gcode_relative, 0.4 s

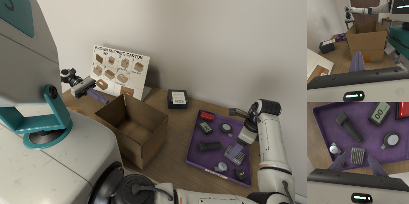R 469 -501 54, 0 0 -100, 96 -27 0, 83. L 387 154 134, 1 -95 -31, -100 -1 0, 0. Base. Camera -8 -306 642, 67 32 -67, 45 -89 3

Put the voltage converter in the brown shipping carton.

T1 G91 G1 X0.1 Y0.1 Z-26.2
T2 G91 G1 X0.0 Y0.0 Z0.0 A0.0 B0.0 C0.0 S0.2
